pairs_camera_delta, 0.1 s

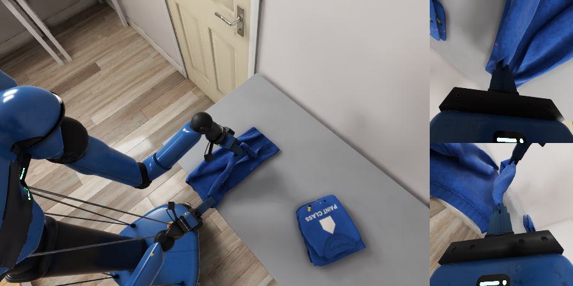R -14 227 959, 75 -57 32, 25 -20 -95, 3. L 90 31 965, 60 43 67, -62 -29 73, 4. Base. Camera 985, -9 -43 -90

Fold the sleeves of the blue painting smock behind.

R: position x=+0 y=+0 z=+0 rotation rx=+0.0 ry=+0.1 rz=+0.0 grip=-3 | L: position x=-1 y=+5 z=+14 rotation rx=-2.3 ry=-0.5 rz=-0.6 grip=-4 | base forward=+0 left=+0 turn_left=+0.0
